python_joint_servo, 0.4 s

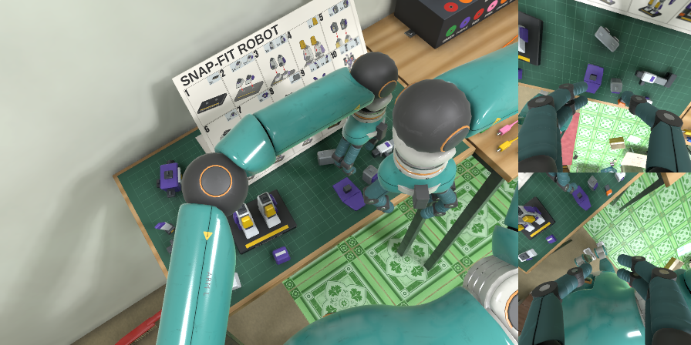R joints 146 73 -54 129 -36 109 34, 258 -162 292, 0 -8 -100, -38 -92 8, 36, tips 0 -27 145, 12 26 147, -12 26 147. L joints 141 9 -85 59 -67 89 12, 448 -194 117, -1 3 -100, 39 -92 -3, 49, tips 0 34 145, 12 -32 147, -12 -33 147. Torso joints 353. Base. Camera 64 62 898, 48 -6 -88, -34 -93 -12
right.servo_j([2.549, 1.278, -0.938, 2.244, -0.627, 1.907, 0.589])
right.gripper.move(0.036)
right.move_thumb(0.000, -0.027, 0.145)
right.move_index(0.012, 0.026, 0.147)
right.move_middle(-0.012, 0.026, 0.147)
left.servo_j([2.467, 0.157, -1.492, 1.035, -1.171, 1.555, 0.210])
left.gripper.move(0.049)
left.move_thumb(0.000, 0.034, 0.145)
left.move_index(0.012, -0.032, 0.147)
left.move_middle(-0.012, -0.033, 0.147)
torso.move(0.353)
base.move(0.000, 0.000, 0.000)

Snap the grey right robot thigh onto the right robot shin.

right.servo_j([2.548, 1.276, -0.939, 2.243, -0.627, 1.908, 0.590])
right.move_thumb(0.000, -0.028, 0.145)
right.move_index(0.012, 0.026, 0.146)
right.move_middle(-0.012, 0.025, 0.146)
left.servo_j([2.422, 0.022, -1.522, 0.895, -1.209, 1.508, 0.186])
